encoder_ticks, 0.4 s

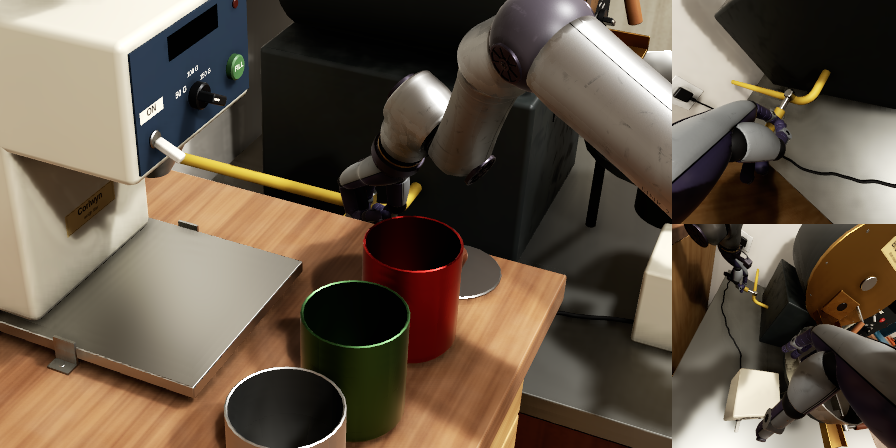R joints -32 50 107 -104 9 88, 519 149 296, 0 0 -100, 75 66 0, 106, tips 16 -12 136, 28 115 137, 5 116 138, -18 116 134. L joints 34 53 85 -86 15 79, 575 573 125, -13 -9 -99, -79 -59 15, 0, tips 36 -86 104, 28 -112 137, 5 -28 84, -11 -25 77. Camera -654 612 959, 83 2 -55, 3 -100 1
1678,2614,3260,865,2155,3052,106,16,-12,136,28,115,137,5,116,138,-18,116,134,2432,2648,3020,1070,2223,2944,0,36,-86,104,28,-112,137,5,-28,84,-11,-25,77

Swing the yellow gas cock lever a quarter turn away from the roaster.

1678,2614,3260,863,2155,3054,106,16,-12,136,28,115,137,5,116,138,-18,116,134,2407,2565,3144,959,2253,3095,0,36,-86,104,31,-136,127,5,-28,83,-11,-25,77
